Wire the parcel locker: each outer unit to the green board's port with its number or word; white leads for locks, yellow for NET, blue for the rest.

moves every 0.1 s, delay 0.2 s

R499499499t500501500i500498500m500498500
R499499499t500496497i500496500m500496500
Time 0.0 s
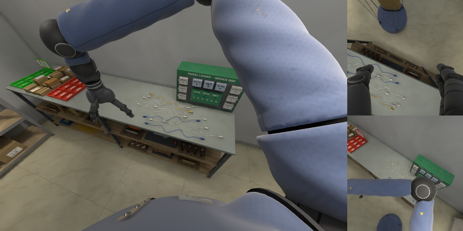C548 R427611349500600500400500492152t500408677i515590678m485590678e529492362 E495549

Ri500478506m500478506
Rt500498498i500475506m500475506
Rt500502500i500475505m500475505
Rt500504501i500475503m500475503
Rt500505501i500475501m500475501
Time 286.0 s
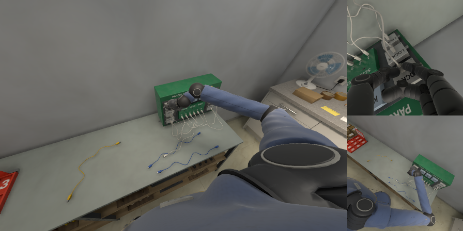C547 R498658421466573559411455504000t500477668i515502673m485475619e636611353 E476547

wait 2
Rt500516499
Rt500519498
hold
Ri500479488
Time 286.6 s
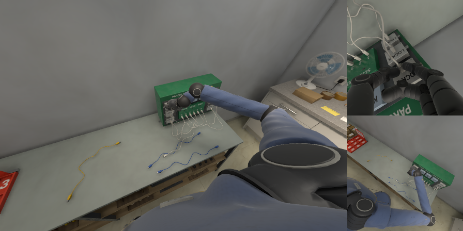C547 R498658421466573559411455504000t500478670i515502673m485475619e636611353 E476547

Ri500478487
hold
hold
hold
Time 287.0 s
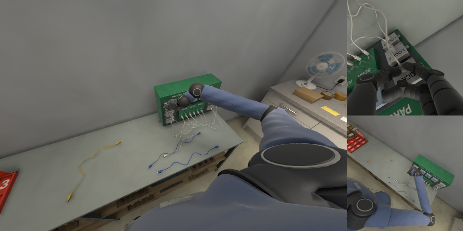C547 R498658421466573559411455504000t500479672i515504674m485475619e636611353 E476547

hold
hold
hold
hold
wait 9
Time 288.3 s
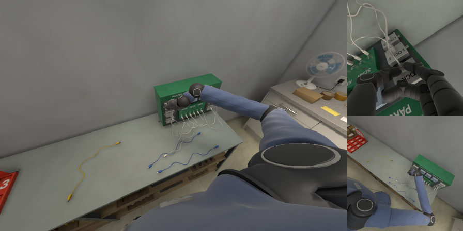C547 R498658421466573559411455504000t500479673i515504674m485475619e636611353 E476547

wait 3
R498498501499498499500
R498498502497497499500
R498498503
R497499503499499499500
R497499503
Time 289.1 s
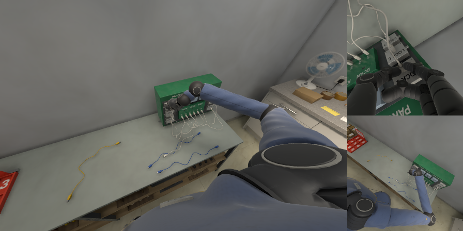C547 R498658422465575556410456503000t500479673i515504674m485475619e635610354 E476547

R497499503
R496500504
R496500505
hold
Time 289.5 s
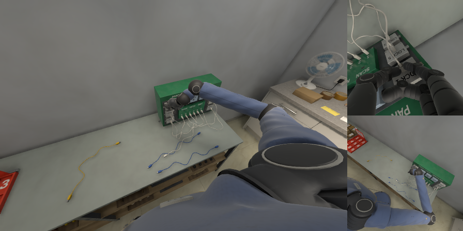C546 R498658423465576555410457502000t500479673i515504674m485475619e634610355 E476547

R496500504500500501500
hold
hold
R498499500
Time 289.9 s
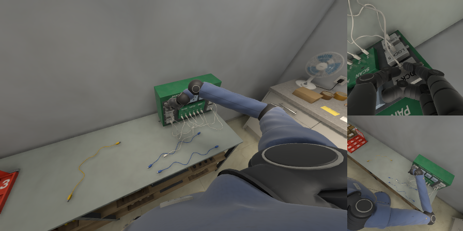C546 R498658423465576555410457502000t500479672i515503673m485475619e634610356 E476547

R499498498
R499498498
hold
hold
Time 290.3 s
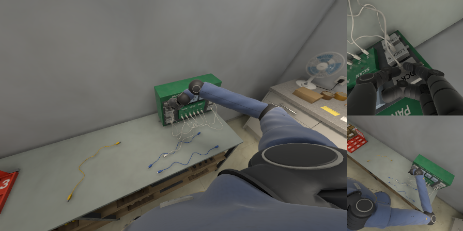C547 R498658423465576555410457502000t500479673i515503674m485475619e634610355 E476547

Rt500480502i500514507
Rt500487498i500520508
Rt500487498i500523508
Rt500495497i500511503
Rt500503498i500503500
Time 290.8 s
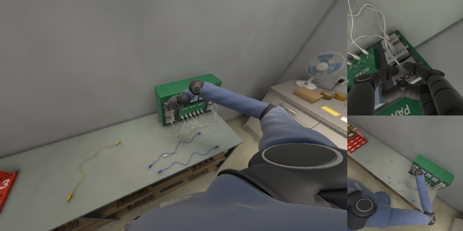C547 R498658422465576555410457502002t500468673i515512678m485475619e635610354 E476547

Rt500505500i500498499
Ri500493497
Ri500489496
Ri500493498
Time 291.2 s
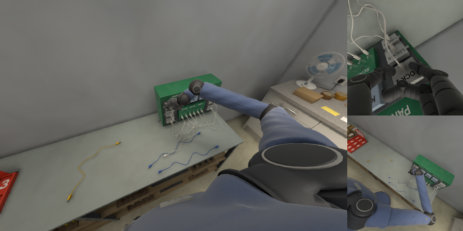C547 R498658422465576555410456502005t500468670i515516679m485475619e635610354 E476547

Rt500502500i500499500
Ri500503502
Rt500502499i500504501
R500498497i500503501
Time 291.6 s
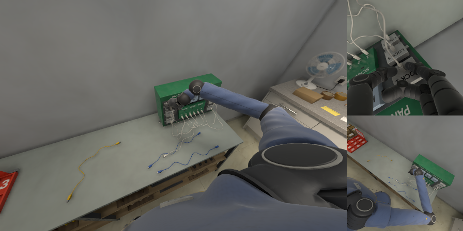C547 R498658422465576555410456502000t500471671i515510678m485475619e635610354 E476547

R501494495
R504489491
R507482484500499499500
R510476478500497499500
R510473473500494500500
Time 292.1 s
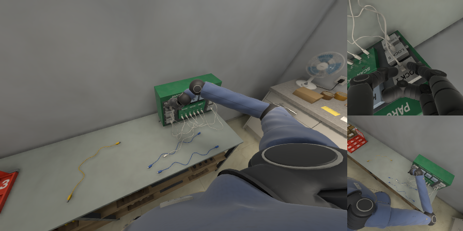C547 R499656421465576555410456502000t500472670i515512678m485475619e636608354 E476547

R509475469501491500500
R505483466501487500500
R499492466501484500500
R493501468501482500500
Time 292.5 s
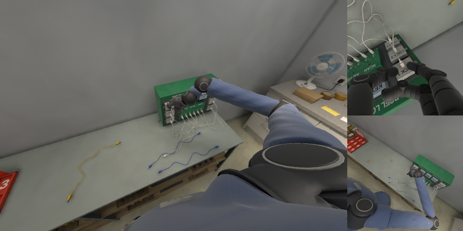C547 R503646410461575553410457495000t500472670i515512678m485475619e643601352 E476547

R489508469501481501500
R487513469501480501500
R486514469501480501500
R485514470501481500500
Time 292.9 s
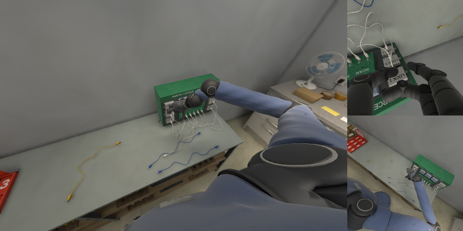C547 R501647397449575543414457473000t500472670i515512678m485475619e651598346 E476547

R485515471501481500500
R484516471501481501500
R484516472501481501500
R484516472501481500500
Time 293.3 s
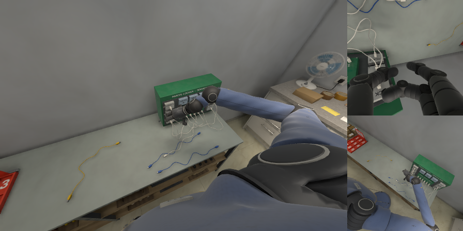C547 R494654383438574527427458447000t500472670i515512678m485475619e654602341 E476547

R484516472501481500500e496507501
R484517472501481500500
R484517473501481500500
R484517473501481500500
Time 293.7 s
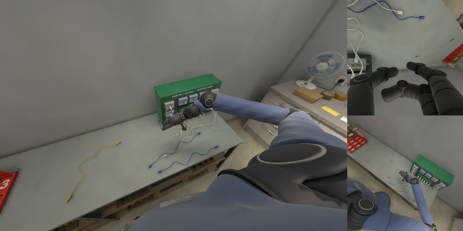C547 R488661371433573510444459428000t500472670i515512678m485475619e650606342 E476547

R484517473501481500500
R484517473501481500500
R484519473501482500500
R484519474501482500500
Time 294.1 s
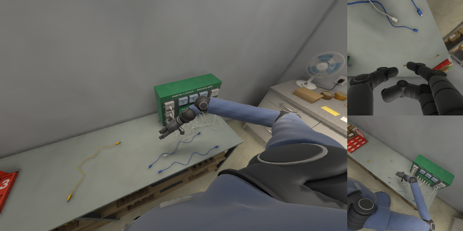C547 R481669360432573492467460415000t500472670i515512678m485475619e643614344 E476547

R485520475501481500500
R485521475501481500500
R485522475501482500500
R485522476502482500500
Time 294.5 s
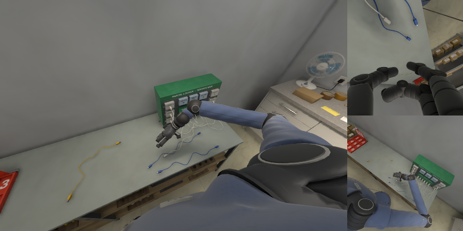C547 R476677350435573477488461409000t500472670i515512678m485475619e636619347 E476547

R485523477502481500500
R486526479501481499500
R487528480501482499500
R489532483502484499500
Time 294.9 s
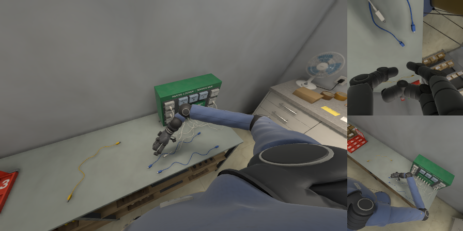C547 R470687340443573462513463408000t500472670i515512678m485475619e624627351 E476547

R491536484501487500500
R493535488501491500500
R495532492501495499500
R497524495501497499500
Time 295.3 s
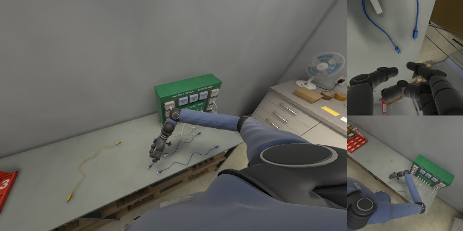C547 R466701332454573451535464413000t500472670i515512678m485475619e611633354 E476547

R498516497
R499508498
hold
R500499499
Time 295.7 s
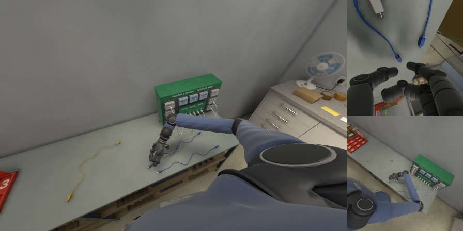C547 R465713330457574448539464415000t500472670i515512678m485475619e606638352 E476547

hold
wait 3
R500499500
hold
hold
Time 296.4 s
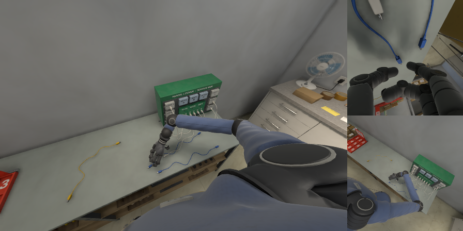C547 R465713330457574449539464415000t500472670i515512678m485475619e606638352 E476547

hold
R497503497
R494507496500501500500
R493512495499501499500
R493514495
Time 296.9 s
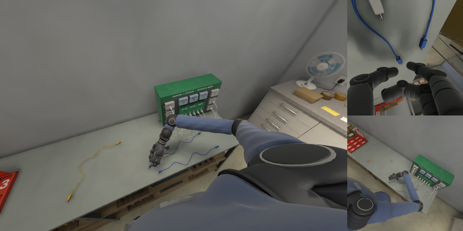C547 R464714330457574449539464415000t500472670i515512678m485475619e606638352 E476547

R495514496
R498513498
R500509499
R500505499
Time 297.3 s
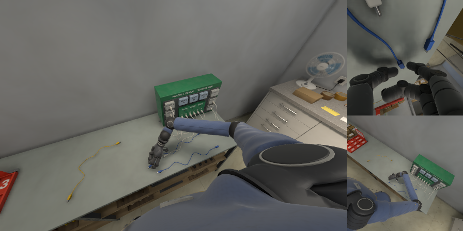C547 R462720329457574448538463415000t500472670i515512678m485475619e603641351 E476547

hold
hold
hold
Rt500507499i500485492
hold
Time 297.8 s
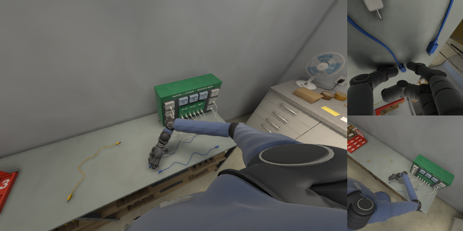C547 R462722329457574448538463415000t500472670i515512678m485475619e603642350 E476547

Ri500486492
Rt500507498i500487492
Rt500510495i500484490
Rt500511495i500484490
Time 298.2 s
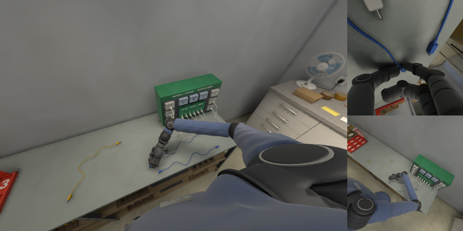C547 R462722329457574448538463415000t500476670i515503673m485475619e603642350 E476547

Rt500511494
Rt500512494
Rt500512494
hold
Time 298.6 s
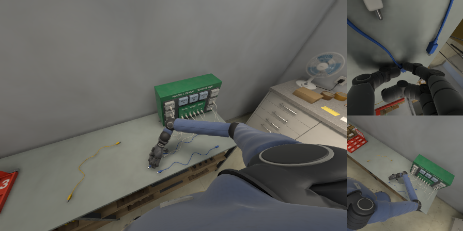C547 R462722329457574448538463415000t500478668i515503673m485475619e603642350 E476547

hold
R494496497
R488491494
R479484491
R471478488
